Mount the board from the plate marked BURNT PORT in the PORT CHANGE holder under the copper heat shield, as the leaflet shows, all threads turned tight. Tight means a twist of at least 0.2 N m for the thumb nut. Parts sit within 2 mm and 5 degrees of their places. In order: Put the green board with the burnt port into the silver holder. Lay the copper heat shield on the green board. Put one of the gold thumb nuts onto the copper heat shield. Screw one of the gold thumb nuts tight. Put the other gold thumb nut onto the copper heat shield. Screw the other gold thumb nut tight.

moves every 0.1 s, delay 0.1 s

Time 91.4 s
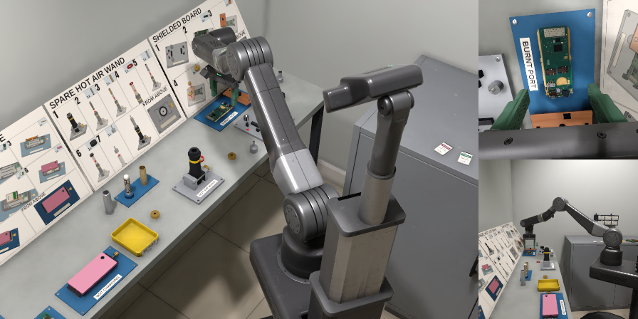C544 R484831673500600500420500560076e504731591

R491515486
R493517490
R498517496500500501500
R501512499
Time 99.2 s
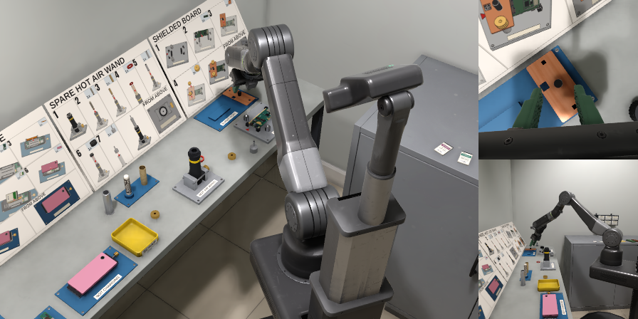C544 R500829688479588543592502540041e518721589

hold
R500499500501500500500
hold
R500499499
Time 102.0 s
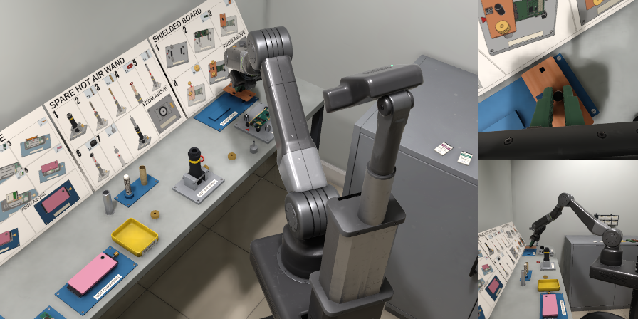C544 R498830690478587545590500543013e517723591

R515493459
R519497449
R521498444
R521499445
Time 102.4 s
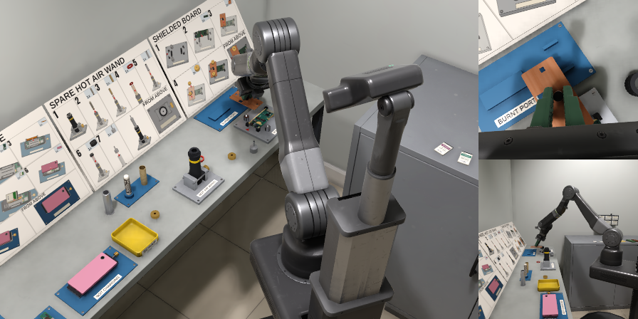C544 R506828669478586545590500543013e522708579

R518501453
R514502464
R508504479
R503506491
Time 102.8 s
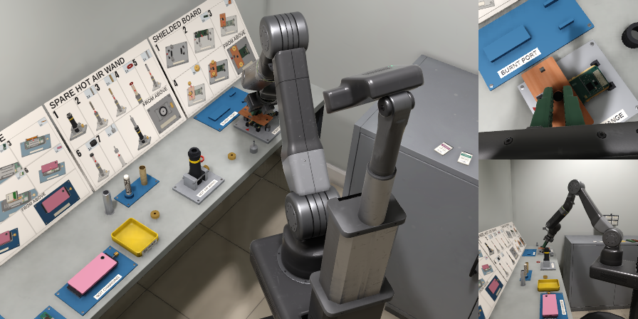C544 R512828654478587545590500543013e524702573

R501504497
hold
R500499499
hold
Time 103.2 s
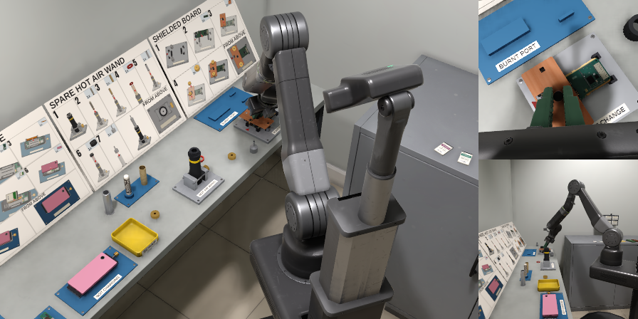C544 R512830653478587545590500543013e525702573

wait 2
R500500499
R501501499
R501502499
R500503499
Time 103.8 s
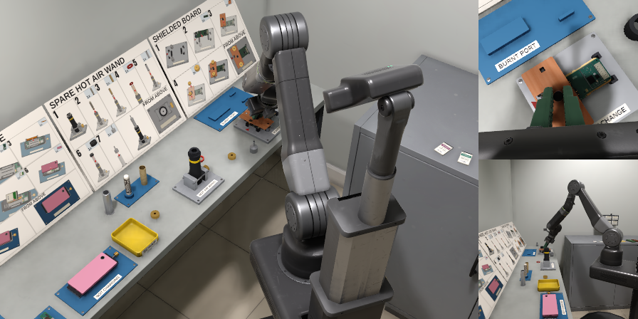C544 R513831653478587545590500543013e524702574

R500503499
R500503499
R500503499
R500502499
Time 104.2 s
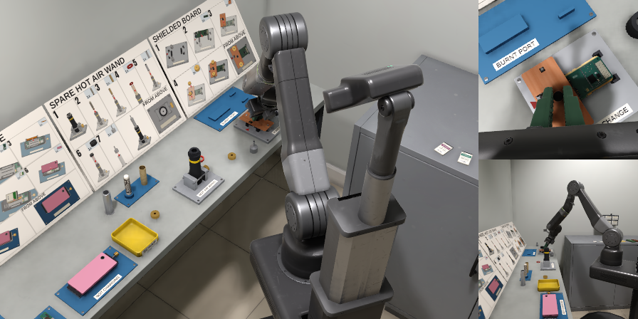C544 R512833653478587545590500543013e524704575

R500501499
R501501499500500500514
hold
hold
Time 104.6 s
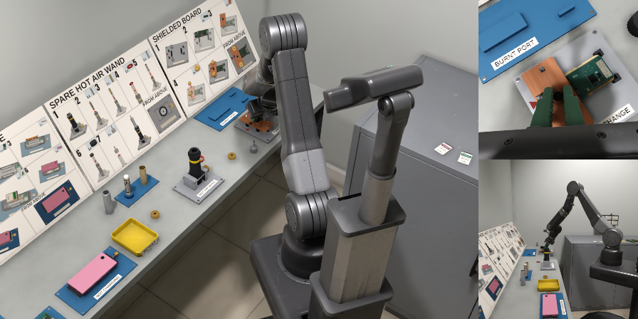C544 R513833653478587545590500543013e524704576

hold
hold
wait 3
R500496499
R500491499
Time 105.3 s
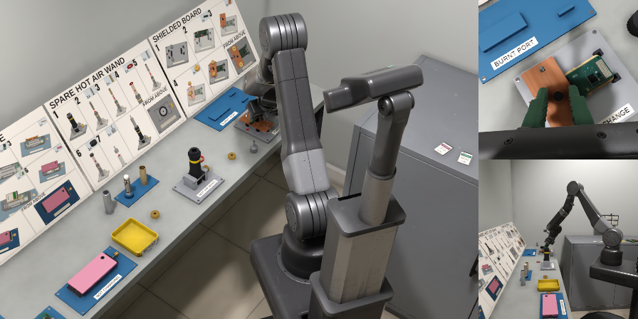C544 R513833653478587545590500543027e524704576

R500483499
R500479499
R499483499500499500500
R498490496500497498522
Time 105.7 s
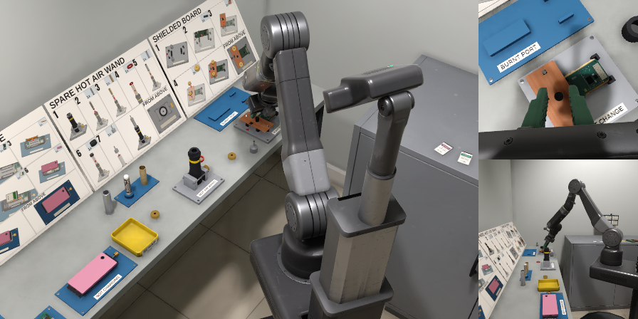C544 R513827653478587545590500543027e525701572

R493496486498489493500
R486499472495480486500
R478501458492467480500
R472502446489456477500
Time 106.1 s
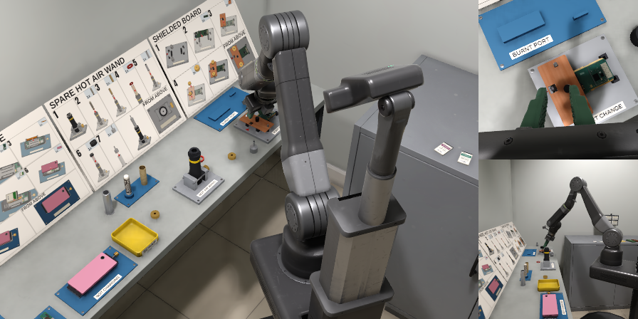C544 R509825647481590538582493557039e523698568

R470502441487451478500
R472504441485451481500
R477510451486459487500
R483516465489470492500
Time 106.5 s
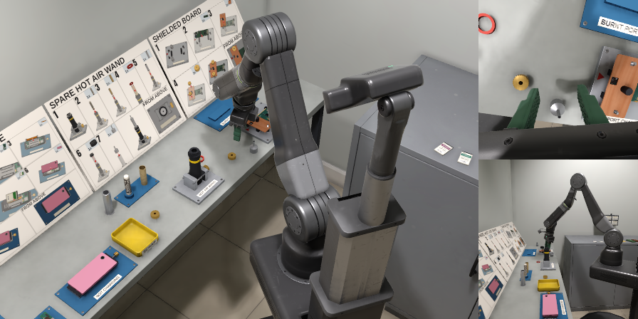C544 R496827621496600509516492598049e512696560

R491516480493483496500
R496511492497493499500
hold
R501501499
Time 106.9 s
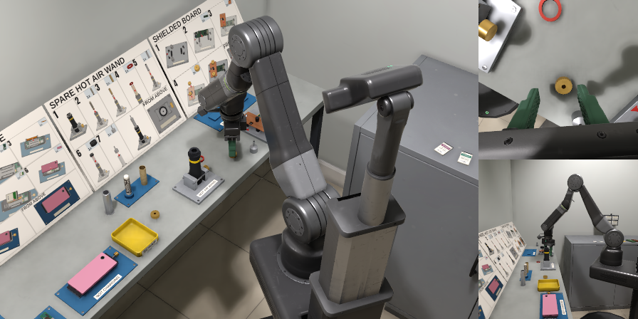C544 R492832614500600500494500600049e508699561

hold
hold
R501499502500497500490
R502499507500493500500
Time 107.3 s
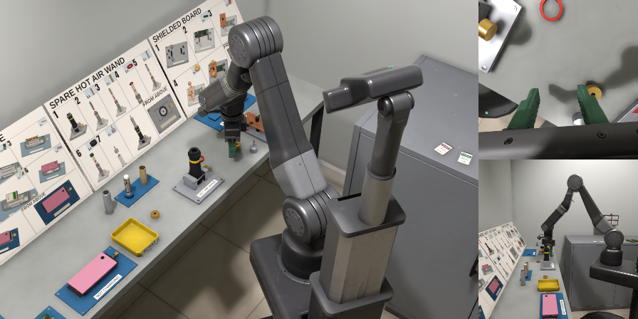C544 R492833614500600500493500600049e508699562

R506500516500484500500
R509501524500476500500
R509504526500475500500
R507508522500479500500
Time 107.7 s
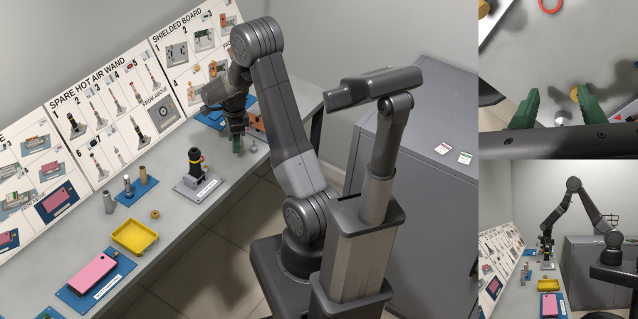C544 R495833622500600500467500594049e509702567

R504513513501486500500
R503515505
R501512500
R500506499500500500479
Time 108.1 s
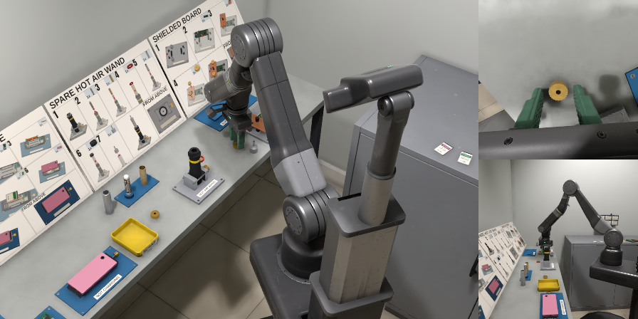C544 R496838627500600500452500588039e508706571

R500502499
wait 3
R500500499500500500490
hold
hold
R501498499
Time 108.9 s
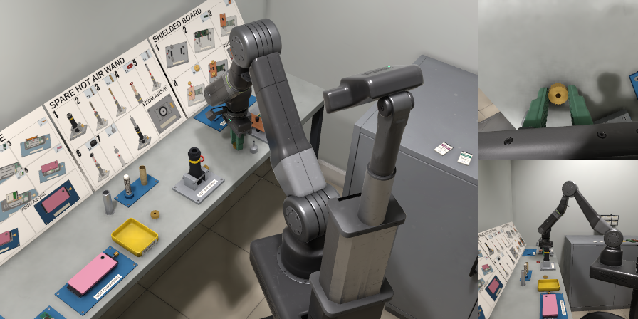C544 R496840627500600500452500588025e508707572

R501494499
R500485500
R500476500
R501472503500496500500
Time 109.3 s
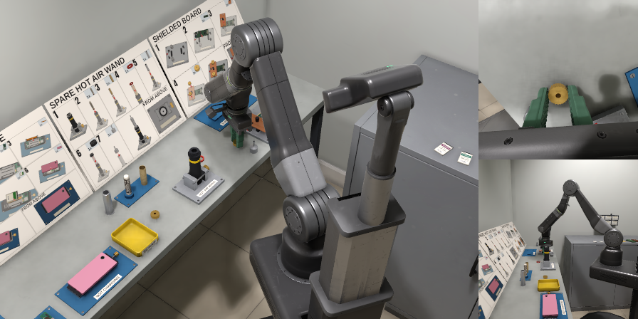C544 R496836627500600500452500588025e509705571

R503475507500491500500
R505484518500480500500
R508491530500468500500
R510497540500457500500
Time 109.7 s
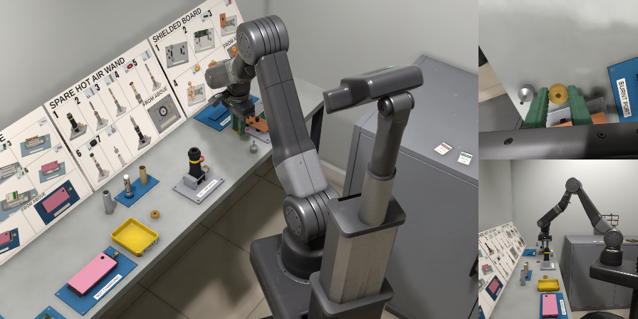C544 R498827632500600500434500575025e512702568

R511499544500451500500
R512499544500451500500
R511499540501455501500
R508503530501466501500
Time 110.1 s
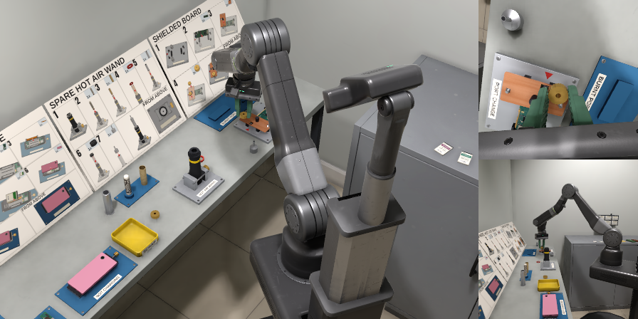C544 R502827651500600499401500515025e514710578

R505506519501478500500
R502508509500489500500
R501507502500496500500
R501504499
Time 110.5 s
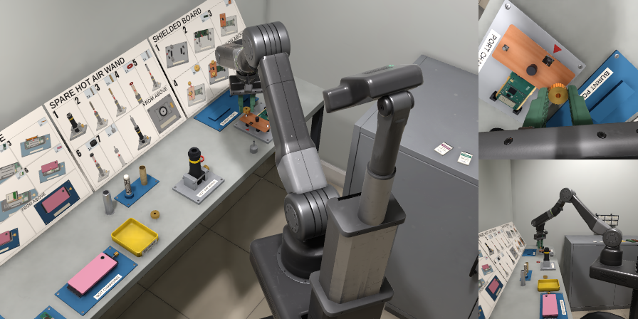C544 R504830658500600499401500487025e515716585

hold
hold
R500501500
R500503500
R500503500
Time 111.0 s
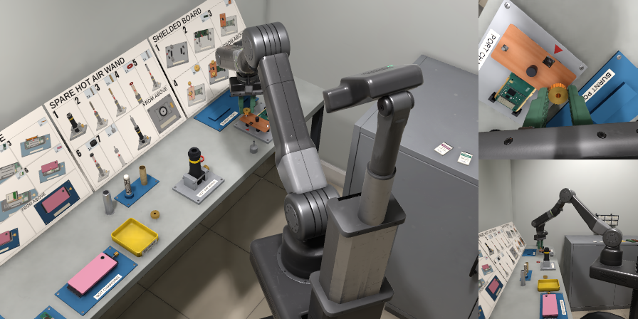C544 R504831658500600500401500487025e515716585

R500502499
R500502499
R500502499
hold
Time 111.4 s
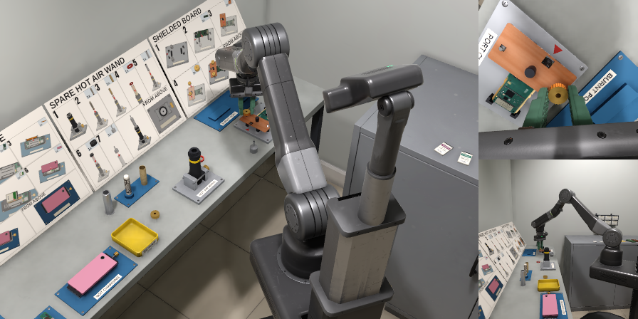C544 R504832659500600500401500487025e514717585

hold
hold
R500500499500525500500
R500500499500550500500
R500500499500560500500
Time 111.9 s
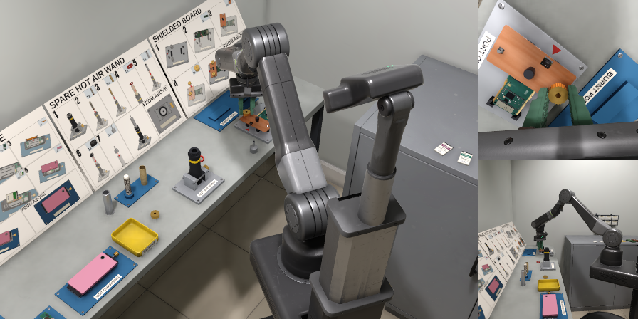C544 R504832659500600500400500500025e514717586

R500500499500560500500
R500500499500560500500
R500500499500561500500
R500500499500561500500
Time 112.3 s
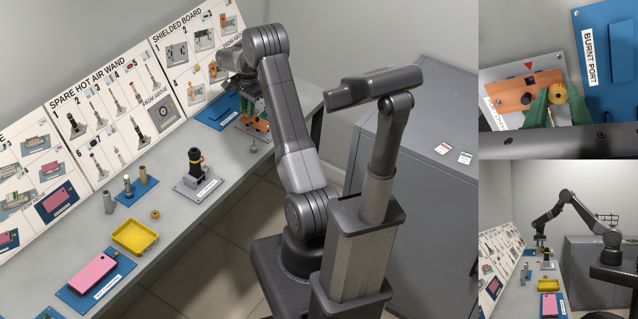C544 R504832659500600500437500578025e514717585

R500500499500560500500
R500500499500560500500
R500500499500561500500
R500500499500561500500
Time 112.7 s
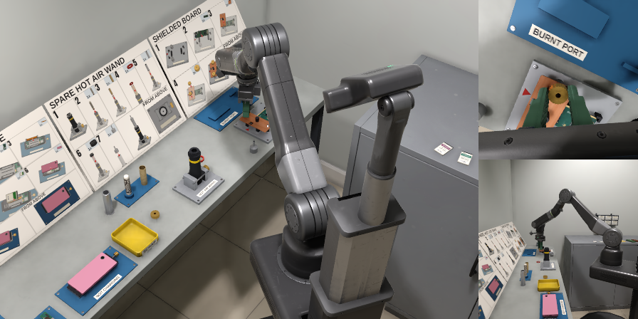C544 R504832659500600500521500598025e514717585

R500500499500561500500
R500500499500561501500
R500500499500561501500
R500500499500560500500
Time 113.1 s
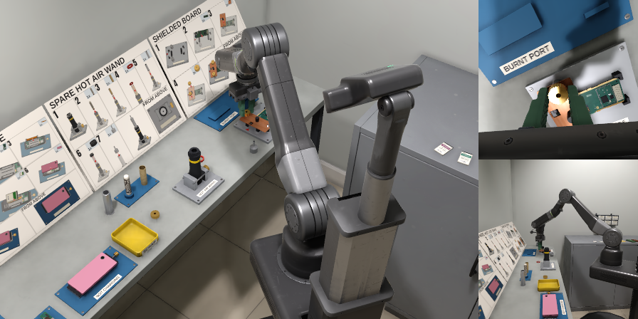C544 R504832659500600500590500544025e514717585

R500500499499560500500
R500500499500561501500
R500500499500561501500
R500500499500561500500
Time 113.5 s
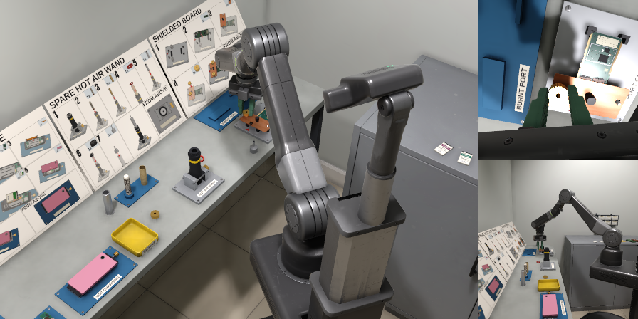C544 R504832659500600500590500457025e514717585

R500499499500561500500
R501499499500560500500
R501500499500560500500
R501499499500561500500
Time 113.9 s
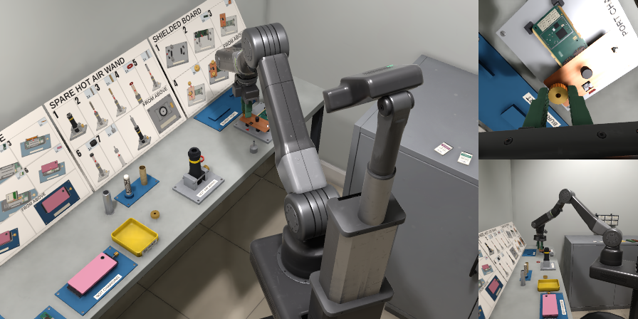C544 R504833659500600500523500403025e514717585

R500499499500561500500
R500499499500561500500
R500500499500556500510
R500500499500536500508
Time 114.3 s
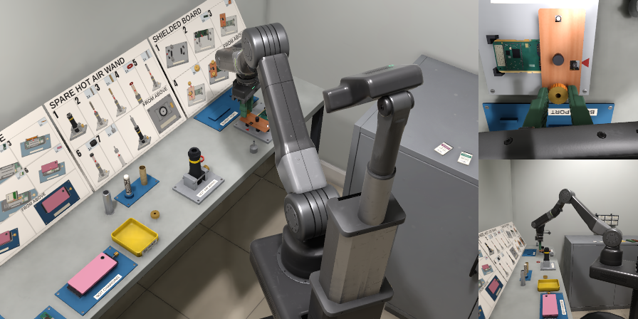C544 R504833659500600500438500421025e514717585

hold
R501499499500502500500
R501499500500496500500
R500499500500475500500
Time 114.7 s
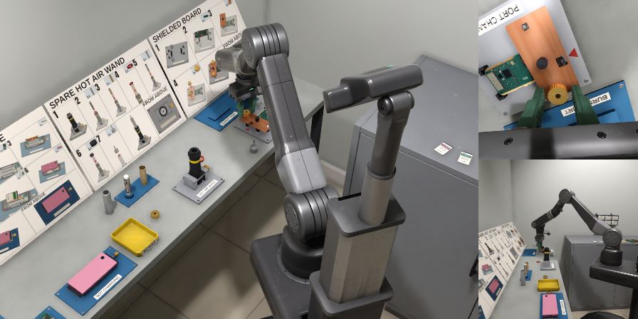C544 R504833658500600500417500445033e514717586

R500499499500452500500
R500499499500441500500
R500499499500440500500
R500499499500440500500
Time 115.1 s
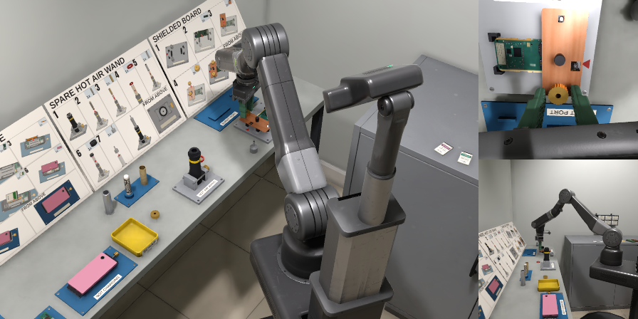C544 R504833659500600500461500408033e514717586

R501499499500439501500
R501499499500439501500
R500500500500440500500
R500500499501440500500
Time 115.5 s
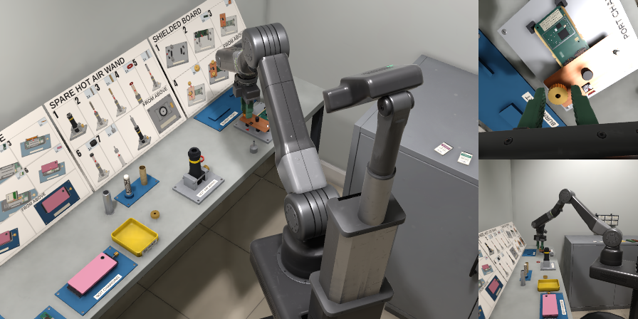C544 R504833659500600500547500412033e514717586

R500499499500439500500
R501498499500439500500
R500499500500439500500
R500500499500440500500
